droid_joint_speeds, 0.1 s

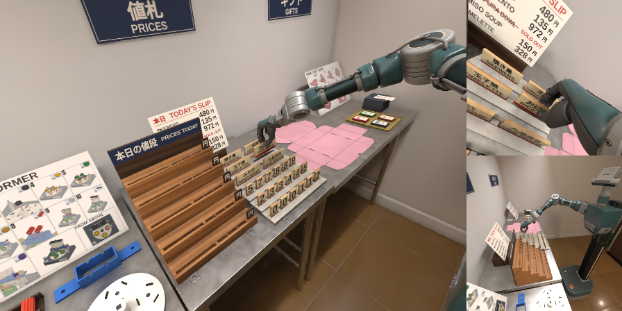R joints 102 49 -124 87 56 -34 64, 679 -253 83, 13 0 -99, 99 0 13, 3, tips 15 38 123, 23 56 125, 6 56 125, -9 40 61, -21 40 55. Torso joints 690. Base. Camera 152 292 519, 68 -49 -54, -63 -77 -9

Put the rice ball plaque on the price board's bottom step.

[0.25, 0.10, 0.12, 0.60, -0.08, -0.51, 0.24, 1.00, 0.000, 0.000, 0.000, 0.000, 0.000, 0.000, 0.000, 0.000, 0.000, -0.005, 0.000, -0.016, -0.003, -0.001, -0.010, 0.001, 0.000, 0.000, 0.00]
